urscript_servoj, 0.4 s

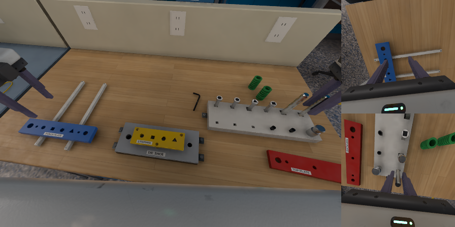R joints 84 77 -80 91 89 -95 -70, 435 -486 70, 0 0 -100, 100 -10 0, 28. L joints 124 81 -122 102 -85 91 -76, 400 461 88, 0 0 -100, 99 -10 0, 73. Torso joints 338. Camera 141 3 444, 56 2 -83, 4 -100 0
servoj([1.4688, 1.3368, -1.3947, 1.5839, 1.5447, -1.6521, -1.2284]) # right
rq_move(199) # right
servoj([2.1641, 1.4081, -2.1250, 1.7800, -1.4758, 1.5837, -1.3286]) # left
rq_move(110) # left
set_torso([0.338])

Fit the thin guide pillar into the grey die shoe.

servoj([1.4775, 1.3358, -1.3878, 1.5833, 1.5467, -1.6674, -1.2276]) # right
rq_move(254) # right
